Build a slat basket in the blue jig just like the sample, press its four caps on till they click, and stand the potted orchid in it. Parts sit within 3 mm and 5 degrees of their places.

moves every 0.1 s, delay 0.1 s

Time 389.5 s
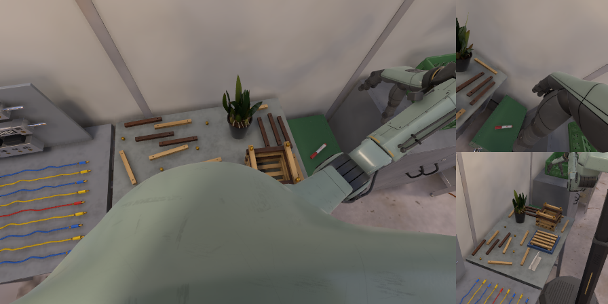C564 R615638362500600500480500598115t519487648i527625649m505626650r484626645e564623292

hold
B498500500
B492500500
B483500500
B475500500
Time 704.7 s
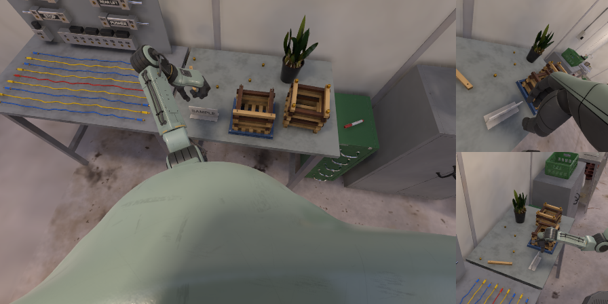C564 R461672397501600500592500540036t519529648i531584650m508584649r486548580e468641306

R500500500
B505500500
B514500500
B524500500
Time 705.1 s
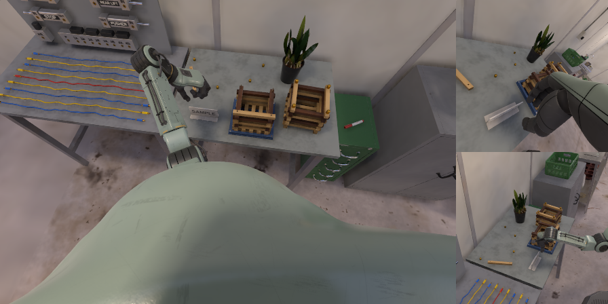C564 R461672397500600500591500540036t519529648i531584650m508584649r486548580e468641306

B533500499
B541500499
B547500499
B553500499
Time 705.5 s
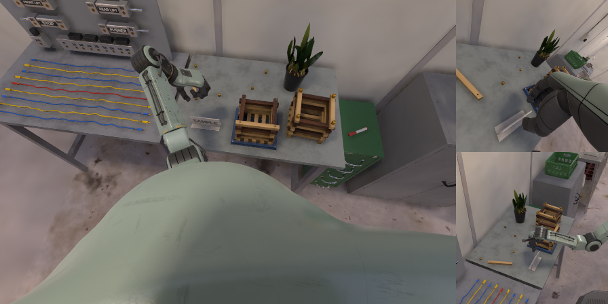C564 R461672397500600500591500541036t519529648i531584650m508584649r486548580e468641306

B557500499
B558500499
B559500499
B558500499
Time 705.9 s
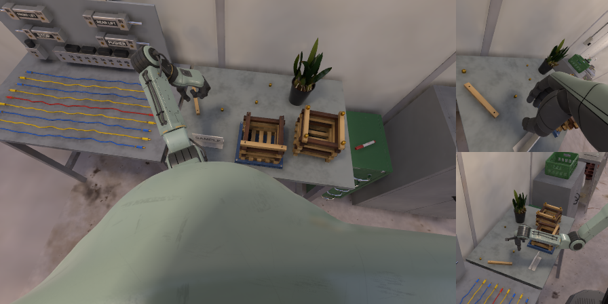C564 R461672397500600500591500541036t519529648i531584650m508584649r486548580e469641302

B555500499
B550500499
B543500500
B536500500
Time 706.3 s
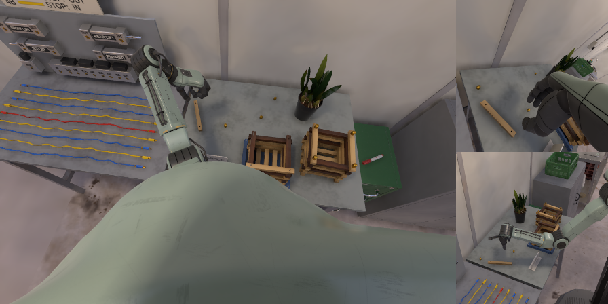C564 R461673396500600499591500541036t519529648i531584650m508584649r486548580e469641303

B527500500
B518500500
B508500500
hold
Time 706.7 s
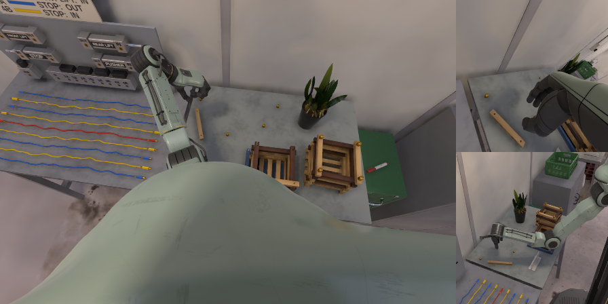C564 R461673396500600499591500541036t519529648i531584650m508584649r486548580e468641305

hold
hold
hold
hold
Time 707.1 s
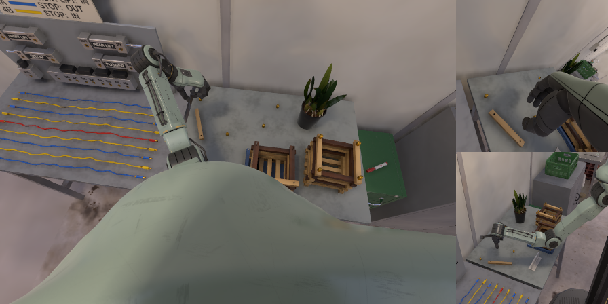C564 R461672397500600500591500541036t519529648i531584650m508584649r486548580e468641306

hold
hold
R500511498500502500500
R499524498500505500500
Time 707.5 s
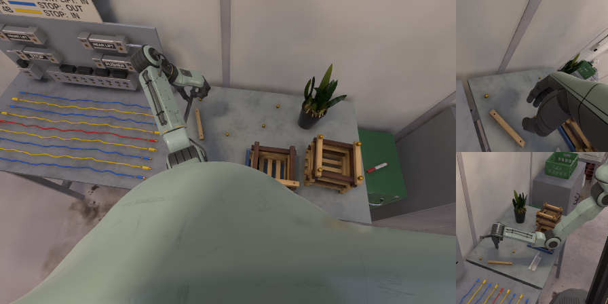C564 R461672397500600500591500541036t519529648i531584650m508584649r486548580e468641306

R499535497500507500500
R499541497500507500500
R499544496500508500500
R499542495501508500500
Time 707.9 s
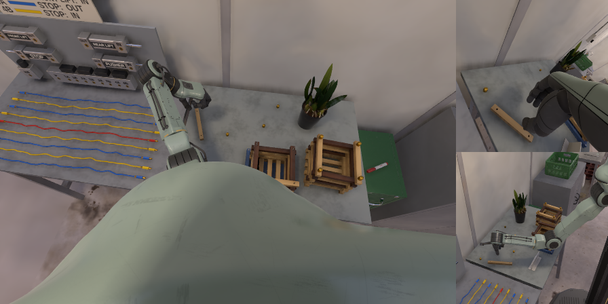C564 R460689395500600499595500531036t519529648i531584650m508584649r486548580e468642304

R499536496501506500500
R499529498500505500500
R499521499
R500514499
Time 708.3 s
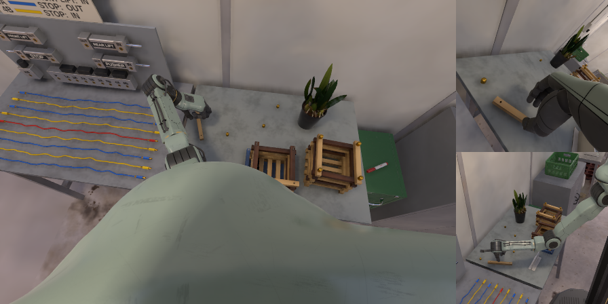C564 R460704394501600499598500521036t519529648i531584650m508584649r486548580e467641305

hold
R500501500
hold
hold
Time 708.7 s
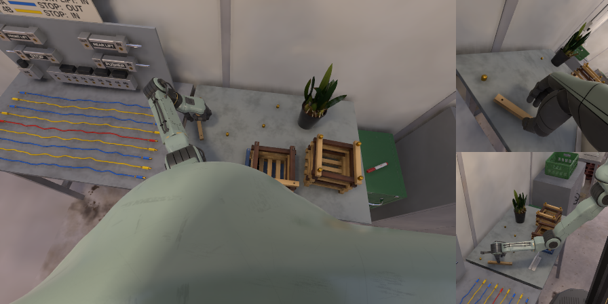C564 R460707394500600500598500521036t519529648i531584650m508584649r486548580e467641306

hold
R501510503
R502519505
R501521505
R500519502
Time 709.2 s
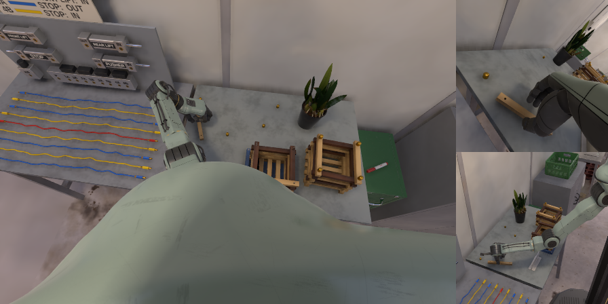C564 R460712395501600499598500522036t519529648i531584650m508584649r486548580e466639308

R500511500
hold
hold
Rt501507501i497496501m498496501
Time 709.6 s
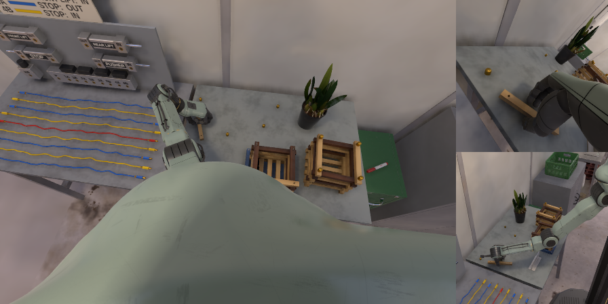C564 R460716395501600500598500522036t519529648i531584650m508584649r486548580e466638309

R500501500500501500500t501509500i498492498m498492497
Rt502513499i498492498m498492497
Rt502515497i499492498m498492497
Rt502514497i499492498m499492497
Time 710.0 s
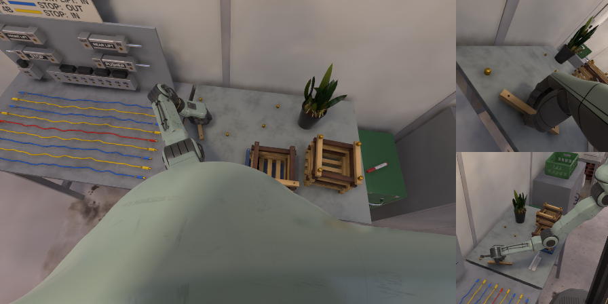C564 R460716395501600500598500521018t521539648i529576648m506576647r486548580e466638309

Rt502515496i500492497m499492496
Rt501516495i500492497m500492496
Rt500517495
Rm501493496
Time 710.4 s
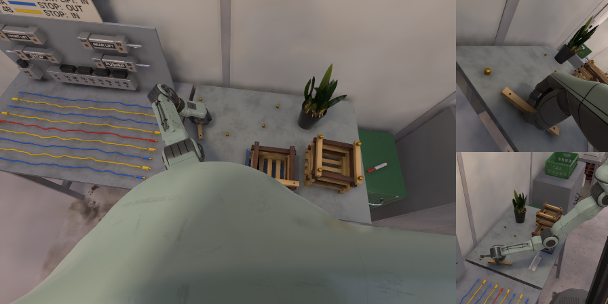C564 R460716395500600500598500521013t521542648i529574648m505573646r486548580e466638309

hold
hold
R503485500500499500500
R508472499500497501500
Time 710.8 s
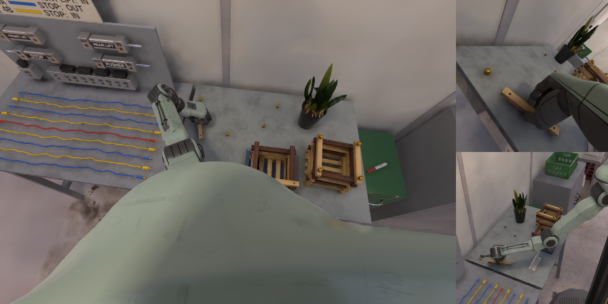C564 R460716395501600499598500521012t521542648i529574648m505573645r486548580e466638309

R517473497500493501500
R526481494500490500500
R531484493499488500500
R536484492499487500500
